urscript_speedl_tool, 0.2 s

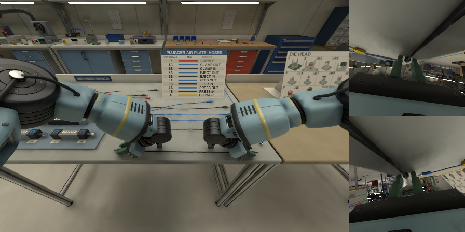R 305 414 265, 83 56 -1, 1 0 100, 23. L -216 414 274, -82 57 2, -2 0 -100, 23. Base. Head -1 41. Camera 429, 0 65 76, 100 0 0

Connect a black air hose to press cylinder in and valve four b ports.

speedl(in_tool([0.000, 0.000, 0.000, -0.01, -0.02, 0.02]), a=5) # right
rq_move(255) # right
speedl(in_tool([-0.002, -0.004, 0.001, 0.00, 0.00, 0.00]), a=5) # left
rq_move(255) # left
set_base([0.000, 0.000, 0.00])
set_head([0.00, 0.00])
